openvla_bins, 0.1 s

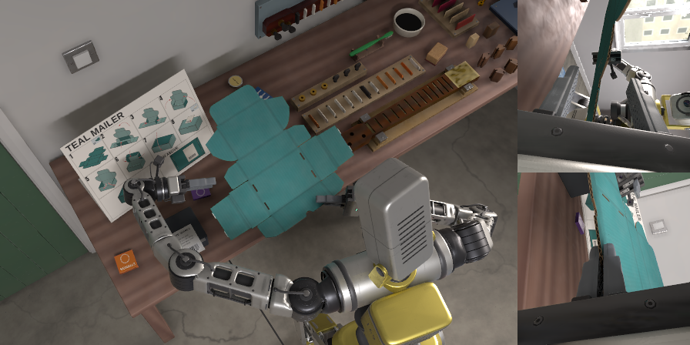R 178 80 1666, -100 -5 3, 0 -45 -89, 3. L -139 29 1617, 96 -11 24, 22 -16 -96, 55. Base. Camera 1638, 1 -44 -90

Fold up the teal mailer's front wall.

128 128 128 128 128 128 0 128 128 128 128 128 128 127 128 128 128
